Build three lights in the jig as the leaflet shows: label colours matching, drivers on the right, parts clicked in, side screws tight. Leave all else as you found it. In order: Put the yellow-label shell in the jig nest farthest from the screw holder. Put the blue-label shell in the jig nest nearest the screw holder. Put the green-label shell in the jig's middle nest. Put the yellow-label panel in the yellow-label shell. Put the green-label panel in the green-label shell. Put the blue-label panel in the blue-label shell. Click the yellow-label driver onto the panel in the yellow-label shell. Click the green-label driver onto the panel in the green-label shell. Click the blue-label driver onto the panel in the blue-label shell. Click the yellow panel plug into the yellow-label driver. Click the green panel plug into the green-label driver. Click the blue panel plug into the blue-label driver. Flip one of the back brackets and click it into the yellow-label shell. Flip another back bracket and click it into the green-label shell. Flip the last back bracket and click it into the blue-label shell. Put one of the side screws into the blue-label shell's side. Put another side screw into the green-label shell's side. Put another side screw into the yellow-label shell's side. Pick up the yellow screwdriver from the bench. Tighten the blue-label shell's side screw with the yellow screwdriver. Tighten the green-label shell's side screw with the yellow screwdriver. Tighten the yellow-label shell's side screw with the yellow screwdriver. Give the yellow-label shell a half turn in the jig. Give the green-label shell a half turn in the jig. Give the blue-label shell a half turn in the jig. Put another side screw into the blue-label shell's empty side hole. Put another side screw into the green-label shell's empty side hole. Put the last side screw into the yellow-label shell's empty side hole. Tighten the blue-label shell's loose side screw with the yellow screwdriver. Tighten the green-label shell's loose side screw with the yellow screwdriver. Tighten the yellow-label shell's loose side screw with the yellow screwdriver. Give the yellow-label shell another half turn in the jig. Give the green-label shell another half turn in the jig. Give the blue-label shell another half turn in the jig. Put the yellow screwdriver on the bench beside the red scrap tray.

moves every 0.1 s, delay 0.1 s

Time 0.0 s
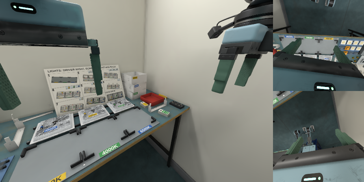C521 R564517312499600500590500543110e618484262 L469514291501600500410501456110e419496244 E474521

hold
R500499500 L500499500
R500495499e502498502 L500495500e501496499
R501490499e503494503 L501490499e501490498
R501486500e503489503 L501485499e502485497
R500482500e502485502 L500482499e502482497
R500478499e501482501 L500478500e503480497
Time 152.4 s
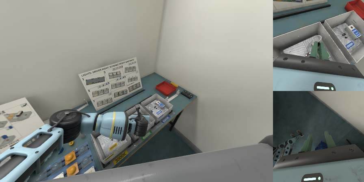C542 R685629296498600500599502487041e648538240 L507643353501564577600501497008e435581298 E492542

L500502500
hold
hold
L500499498
L499492490
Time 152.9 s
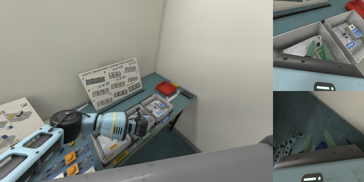C542 R685629296498600500599502487041e648538240 L507643353501564577600501497024e435581298 E492542

L499483483
L499472485
L500465490e494481507
L500468495
L500476498500500501500
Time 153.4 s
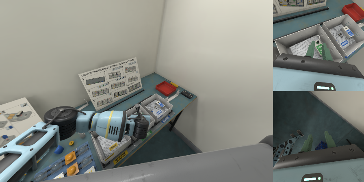C542 R685629296498600500599502487041e648538240 L507630346502564577600501497024e432574300 E492542

L500487500
hold
hold
hold
B500500502
B500500509
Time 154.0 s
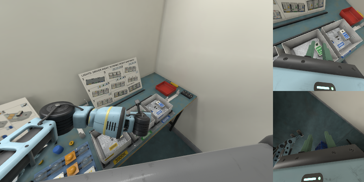C542 R685629296498600500599502487041e648538240 L507625346501564577600502497024e432572301 E492542

B500500518
B500500527
B500500536
B500500545
B500499553
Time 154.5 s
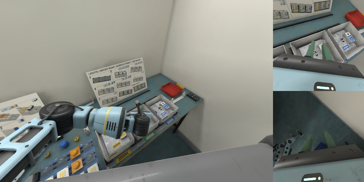C542 R685629296498600500599502487041e648538240 L507625346501564577600502497024e432572301 E492542

B499499560
B499500566
B500500570
B500499574
B500499578
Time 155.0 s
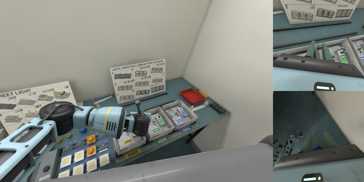C542 R686629296498600500599502487041e648538244 L507625346501564577600502497024e430572299 E492542

B500500581
B499500581
B499499581
B500499580
B500500578
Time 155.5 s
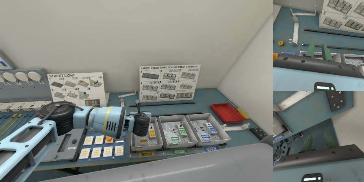C542 R686629296498600500599502487041e648538244 L507625346501564577600502497024e430572299 E492542

B500500574
B500499569
B499499564
B499500557
B500500550
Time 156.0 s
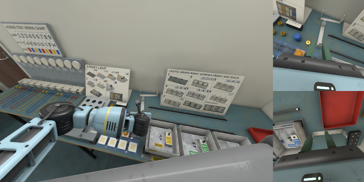C542 R686629296498600500599502487041e648538240 L507625346501564577600502497024e432572301 E492542

B500500542
B500500534
B500500525
B500500515
B500500506
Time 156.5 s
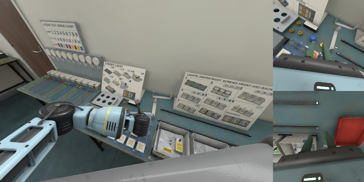C542 R685629296498600500599502487041e648538240 L507625346501564577600502497024e432572301 E492542

hold
hold
R496500498498508500477
R492500496496516500500
R489500494495521500500
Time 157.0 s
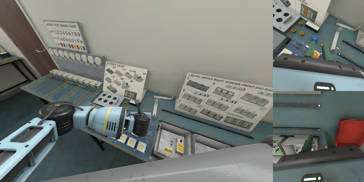C542 R685629296498600499598502483033e648538240 L507625346501564577600502497024e432572301 E492542

R488500493495524500500
R487500493494526500500
R486501493494526500500
R486501494494526500500
R487500494493526499500
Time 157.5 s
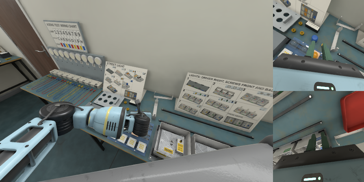C542 R678629292496599490581498442018e648536239 L507625346501564577600502497024e432572301 E492542

R487500494493525499500
R487500494494525499500
R487500493494526498500
R486500493493525497500
R487500493492525497500
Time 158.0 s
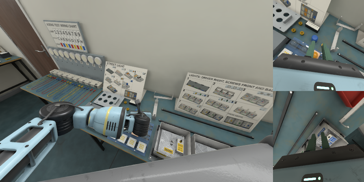C542 R671629289491598482545487411018e648534240 L507625346501564577600502497024e432572301 E492542

R487500494492525497500
R487500493493525496500e500500499
R486500493493525495500e500500498
R487500493492525495500e500500501
R487500493491525495500e500500502
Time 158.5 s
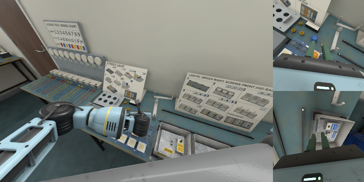C542 R664629285488596473499473404018e648534240 L507625346501564577600502497024e432572301 E492542

R487500494492524495500
R486500494492524494500
R487500493491524493500
R487500494491524493500
R487500494491523493500
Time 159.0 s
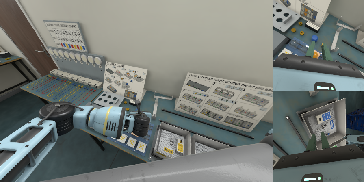C542 R657629281484592465453461420018e648533241 L507625346501564577600502497024e432572301 E492542

R487500493490523492500
R486500494490523492500
R486500494491523492500
R487500493490523491500
R487499493490523490500
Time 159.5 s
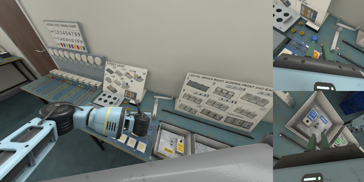C542 R649629277480587456417461460018e648533243 L507625346501564577600502497024e432572301 E492542

R487500494490522490500
R488499494490521490500
R491500496493514493500
R495500498496508496500
R497500499498505498500
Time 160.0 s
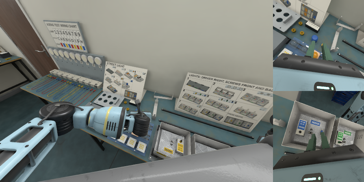C542 R643629275477583450404472497018e648533245 L507625346501564577600502497024e432572301 E492542

R498500498498504498500
R498499498498504498500e499495505
R498499499498504498500e498491509
R498500499498504498500e497488513
R498500497498504499500e495484517
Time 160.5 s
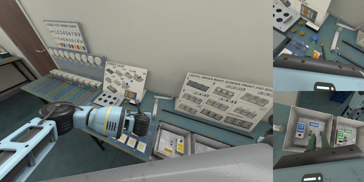C542 R642629274477582448403476505018e647531247 L507625346501564577600502497024e432572301 E492542

R498499497498504499500e493481521
R497500499498504498500e491480525
R495501500497505497500e489481529
R493501498495508496500e486482534
R492501497494511495500e483484538
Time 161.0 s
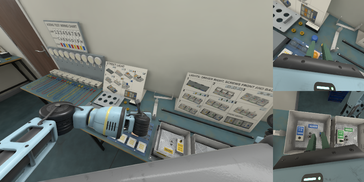C542 R640629273476581447403480514018e643522259 L507625346501564577600502497024e432572301 E492542

R492500497494511494500e481485538
R492504496493512493500e479491541
R491510495492515492500e479501544
R491517495493514493500e481512540 Le501503501
R495523497496508496500e491520526
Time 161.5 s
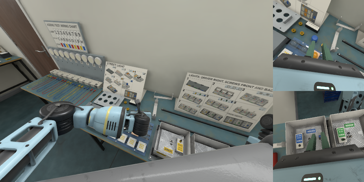C542 R636631272473578443407495537018e633517281 L507626346501564577600502497024e432572301 E492542

R498524499499503498500e498521514
R500515498e501513505
R500504499500500500500
hold
hold
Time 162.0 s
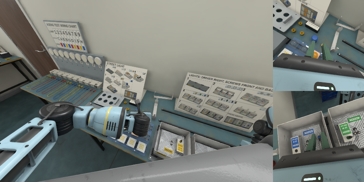C542 R634639271472577442410500544018e630524288 L507625346501564577600502497024e431572301 E492542

hold
R502511501
R504521501
R504523500
R502518501
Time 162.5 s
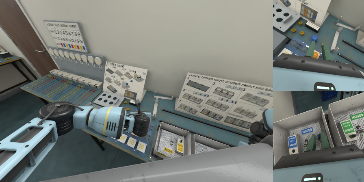C542 R635645271472576442410500544018e631529288 L507625346501564577600502497024e432572301 E492542

R500509501
R499503500
hold
R500500500500500500482
hold
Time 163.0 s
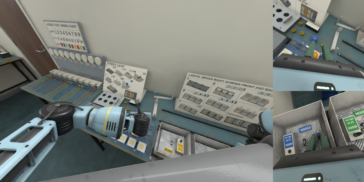C542 R636649271472576442410500544018e632534289 L507625346501564577600502497024e432572301 E492542

hold
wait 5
R499500500
hold
hold
hold
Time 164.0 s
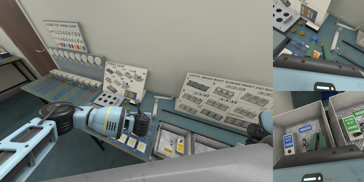C542 R635649271472576442410500544008e632533289 L507625346501564577600502497024e432572301 E492542

R503487501e496488502
R506477502503499500500e495476499
R508481503511495499500
R509492500518493498500
R510499499522492498500
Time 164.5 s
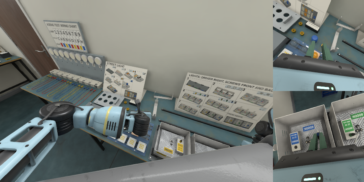C542 R638642272475583450408496540008e631525287 L507626347501564577600502497024e432572301 E492542

R510501500524491498500
R510501500524491498500
R510500501524491498500
R508499501522492499500
R506499501519493499500
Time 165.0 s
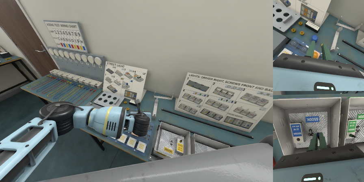C542 R644642272484598490403486518008e638513264 L507626346501564577600502497024e432572301 E492542

R506499501517494498500
R506499501515495498500
R506498501514495499500
R506498501514495499500
R506498500514495499500
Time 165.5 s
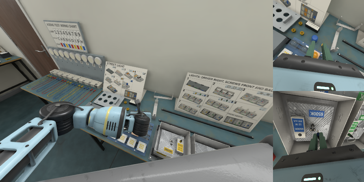C542 R646642272486598514401485505008e642514247 L507626346501564577600502497024e432572301 E492542

R506498500514495499500
R506497501515495499500
R505497501515494499500
R505497500516494499500
R506496500517494498500
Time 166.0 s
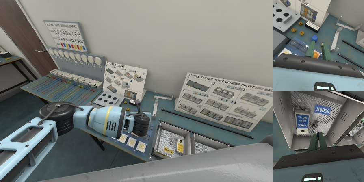C542 R649641272484591538401487490008e643521221 L507626346501564577600502497024e432572301 E492542

R506496500517494498500
R506495500519493498500e482537452
R508494499522492498500e478545453
R507495498521493499500e477547461
R505496499517494499500e479543471
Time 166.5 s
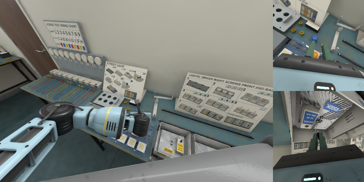C542 R652638271480572566403497474008e634539194 L507625346501564577600502497024e432572301 E492542

R502498500510496499500e486528484
R501499500
hold
hold
hold
R511502494
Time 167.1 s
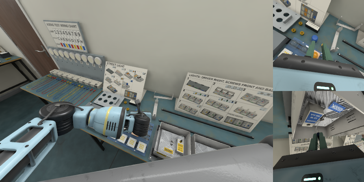C542 R653638271477564573405501470008e628552186 L507625346501564577600502497024e432572301 E492542

R520504489e499511501
R519507490e498516500
R511508494e498514500
R504505497e499508500
R501502499
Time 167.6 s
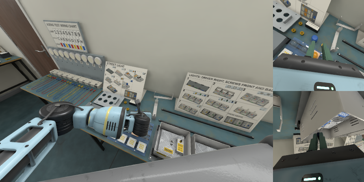C542 R659641268477564574405501470008e628557186 L507625346501564577600502497024e431572301 E492542

hold
R500500500
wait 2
R500504500
R500508500
R500507500
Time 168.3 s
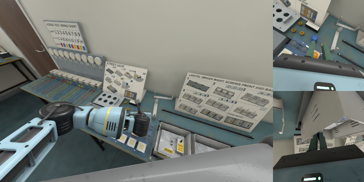C542 R660642267477564573405501470008e628558186 L507625346501564577600502497024e432572301 E492542

hold
hold
hold
R500506500
R500510500
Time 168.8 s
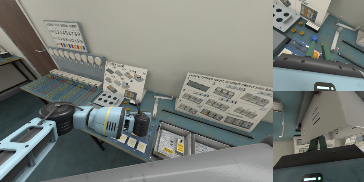C542 R660643267477563574405501470008e628560187 L507625346501564577600502497024e432572301 E492542

R501510500
R501508500
R501502500
R501497500
R501496500
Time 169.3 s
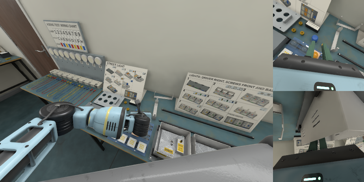C542 R660644267477564573405501470008e628560187 L507625346501564577600502497024e432572301 E492542

hold
hold
hold
R500499500
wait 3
R500501500
R500503500500500500516
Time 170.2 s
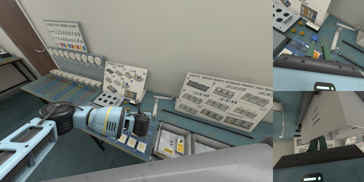C542 R660643267477564573405501470008e628559187 L507625346501564577600502497024e432572301 E492542

hold
R501501499500500500500
R503502499
R504500498
R508490490
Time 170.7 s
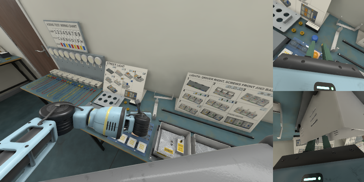C542 R659644267477564573405501469023e628560187 L507625346501564577600502497024e432572301 E492542

R512477482
R511464482499500500500
R507456489498498499520
R510467493493491494500
R516484494488484489500
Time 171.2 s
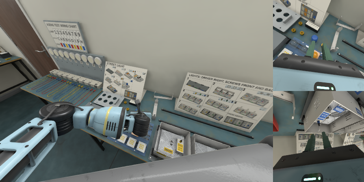C542 R664627261477566571406502467031e626549183 L507625346501564577600502497024e432572301 E492542

R522498494485481486500
R524504492484481485500
R523506492483481485500
R523505492483481485500
R524505492483480485500
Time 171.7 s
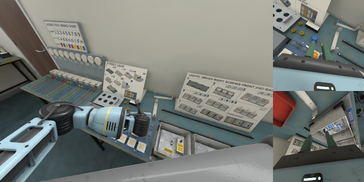C542 R676627256478589539425510434044e635536196 L507625346501564577600502497024e432572301 E492542

R525506491483480485500
R525508491483481485500
R525512492484482486500
R519527494488486489500
R513542496492491493500
